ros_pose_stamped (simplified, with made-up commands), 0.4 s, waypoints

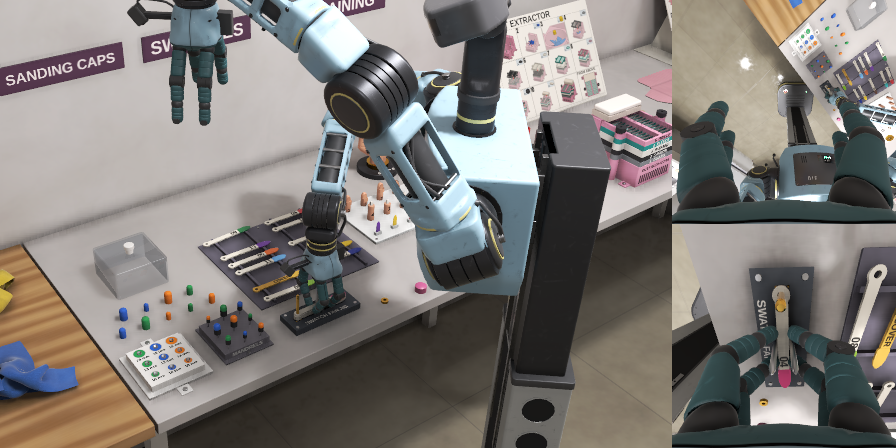R 303 -163 30, 0 -1 -100, 64 -77 1, 8, tips 19 -13 130, 19 11 131, -19 12 131, -19 -12 131. L 454 141 624, 0 0 -100, 0 -100 0, 112, tips 19 66 131, 19 -66 131, -19 -66 131, -19 66 131. Base. Camera 187 1280 1168, 5 -84 -55, -100 -8 3
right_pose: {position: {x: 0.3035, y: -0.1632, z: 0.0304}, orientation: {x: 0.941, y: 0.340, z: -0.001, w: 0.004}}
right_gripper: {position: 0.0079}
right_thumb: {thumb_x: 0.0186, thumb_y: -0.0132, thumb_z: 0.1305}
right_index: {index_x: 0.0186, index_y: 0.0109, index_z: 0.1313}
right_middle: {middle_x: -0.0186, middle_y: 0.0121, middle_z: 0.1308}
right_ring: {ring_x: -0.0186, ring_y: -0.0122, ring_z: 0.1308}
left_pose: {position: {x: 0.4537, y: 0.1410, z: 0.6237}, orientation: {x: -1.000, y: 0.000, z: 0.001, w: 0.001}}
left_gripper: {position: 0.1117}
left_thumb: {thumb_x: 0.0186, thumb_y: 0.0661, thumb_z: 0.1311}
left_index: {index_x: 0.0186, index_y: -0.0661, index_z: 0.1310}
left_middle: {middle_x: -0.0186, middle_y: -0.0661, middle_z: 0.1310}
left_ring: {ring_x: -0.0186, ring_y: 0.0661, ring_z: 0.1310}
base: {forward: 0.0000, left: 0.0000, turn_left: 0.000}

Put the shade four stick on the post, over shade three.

right_pose: {position: {x: 0.3033, y: -0.1631, z: 0.0309}, orientation: {x: 0.941, y: 0.340, z: -0.001, w: 0.004}}
right_gripper: {position: 0.0336}
right_thumb: {thumb_x: 0.0186, thumb_y: -0.0251, thumb_z: 0.1305}
right_index: {index_x: 0.0186, index_y: 0.0258, index_z: 0.1305}
right_middle: {middle_x: -0.0186, middle_y: 0.0242, middle_z: 0.1309}
right_ring: {ring_x: -0.0186, ring_y: -0.0249, ring_z: 0.1309}
left_pose: {position: {x: 0.4537, y: 0.1407, z: 0.6238}, orientation: {x: -1.000, y: 0.000, z: 0.001, w: 0.000}}
base: {forward: 0.0001, left: 0.0000, turn_left: 0.001}
